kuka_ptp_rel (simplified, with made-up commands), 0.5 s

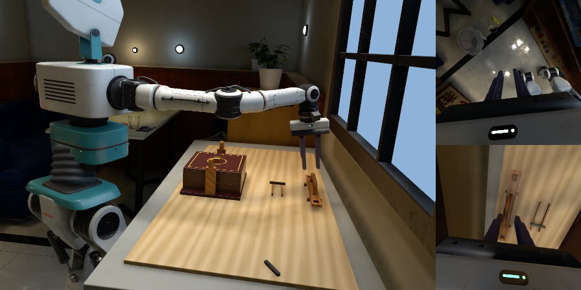R joints 84 77 -77 48 -102 88 -55, 406 -739 121, 6 -14 -99, -43 89 -15, 36. L joints 83 62 -66 113 -86 108 49, 407 294 182, 1 0 -100, -5 -100 0, 28. Torso joints 353. Base. Camera -768 -1063 519, 82 50 -27, 53 -85 4

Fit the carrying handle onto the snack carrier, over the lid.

R: PTP_REL {A1 -0.65, A2 -2.27, A3 -0.08, A4 -5.04, A5 0.00, A6 -1.49, A7 -0.22}
